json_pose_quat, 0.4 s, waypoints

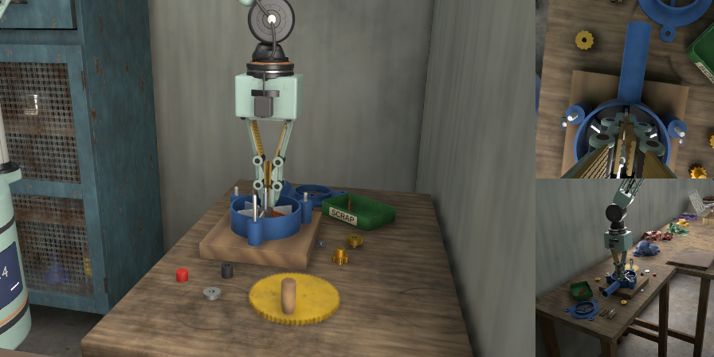R 669 165 84, 0 0 -100, 100 0 0, 2. Base. Camera 877 -734 407, -22 93 -30, 97 23 1
{"arm": {"position": [0.669, 0.165, 0.084], "rotation": [0.001, 0.706, 0.708, -0.002], "gripper": 0.002}, "base": [0.000, 0.000, 0.000]}

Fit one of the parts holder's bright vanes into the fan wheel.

{"arm": {"position": [0.669, 0.164, 0.081], "rotation": [0.000, 0.706, 0.708, -0.002], "gripper": 0.000}}
